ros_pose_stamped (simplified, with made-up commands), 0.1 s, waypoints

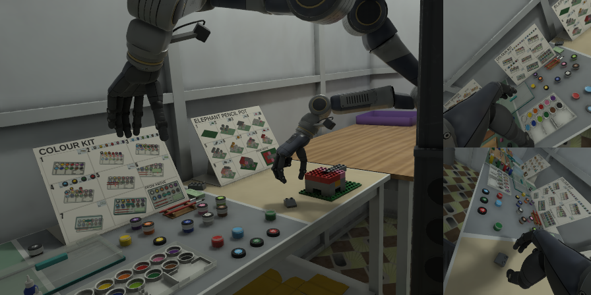R 277 -110 92, -1 0 -100, 71 70 0, 44, tips 15 17 124, 24 76 125, 6 76 125, -10 40 66, -22 39 59. L 363 400 330, 0 0 -100, -95 30 0, 96, tips 15 12 123, 21 -106 124, 4 -106 125, -13 -107 122, -28 -104 102. Base. Camera -95 856 422, 53 -82 -21, -85 -52 -9
right_pose: {position: {x: 0.2769, y: -0.1100, z: 0.0917}, orientation: {x: -0.388, y: -0.922, z: 0.000, w: 0.003}}
right_gripper: {position: 0.0437}
right_thumb: {thumb_x: 0.0149, thumb_y: 0.0173, thumb_z: 0.1238}
right_index: {index_x: 0.0236, index_y: 0.0758, index_z: 0.1252}
right_middle: {middle_x: 0.0064, middle_y: 0.0762, middle_z: 0.1247}
right_ring: {ring_x: -0.0095, ring_y: 0.0400, ring_z: 0.0658}
right_little: {little_x: -0.0215, little_y: 0.0392, little_z: 0.0593}
left_pose: {position: {x: 0.3625, y: 0.4001, z: 0.3302}, orientation: {x: 0.593, y: -0.805, z: 0.000, w: 0.001}}
left_gripper: {position: 0.0960}
left_thumb: {thumb_x: 0.0151, thumb_y: 0.0120, thumb_z: 0.1231}
left_index: {index_x: 0.0211, index_y: -0.1057, index_z: 0.1242}
left_middle: {middle_x: 0.0040, middle_y: -0.1062, middle_z: 0.1253}
left_ring: {ring_x: -0.0125, ring_y: -0.1069, ring_z: 0.1215}
left_little: {little_x: -0.0281, little_y: -0.1044, little_z: 0.1022}
base: {forward: 0.0000, left: 0.0000, turn_left: 0.000}

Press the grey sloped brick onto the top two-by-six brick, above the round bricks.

right_pose: {position: {x: 0.2814, y: -0.0993, z: 0.0501}, orientation: {x: -0.410, y: -0.912, z: 0.000, w: 0.001}}
right_gripper: {position: 0.0433}
right_thumb: {thumb_x: 0.0146, thumb_y: 0.0181, thumb_z: 0.1238}
right_index: {index_x: 0.0240, index_y: 0.0757, index_z: 0.1251}
right_ring: {ring_x: -0.0096, ring_y: 0.0398, ring_z: 0.0658}
right_little: {little_x: -0.0213, little_y: 0.0392, little_z: 0.0591}
left_pose: {position: {x: 0.3626, y: 0.4001, z: 0.3301}, orientation: {x: 0.596, y: -0.803, z: 0.002, w: -0.001}}
left_thumb: {thumb_x: 0.0150, thumb_y: 0.0120, thumb_z: 0.1231}
base: {forward: 0.0005, left: 0.0002, turn_left: 0.000}
